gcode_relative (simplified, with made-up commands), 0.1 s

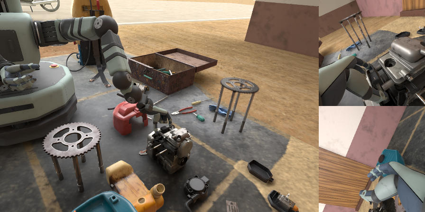R 473 110 422, 48 83 29, 86 -37 -37, 34, tips 13 16 105, 19 63 105, 6 62 105, -9 34 55. L 558 522 146, 43 7 -90, 16 -99 0, 43, tips 11 0 104, 11 -74 105, 5 -38 53, -8 -37 47. Camera 1103 145 646, -73 46 -51, 50 86 6

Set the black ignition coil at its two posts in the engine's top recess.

T1 G91 G1 X0.0 Y0.0 Z0.0 A0.0 B0.0 C0.0 S33.5
T2 G91 G1 X0.0 Y0.0 Z0.0 A0.0 B0.0 C0.0 S50.1
T2 M100 (index) 0.5 -2.9 0.0
T2 M100 (middle) 0.0 0.0 2.5
T2 M100 (ring) 0.0 1.1 3.1
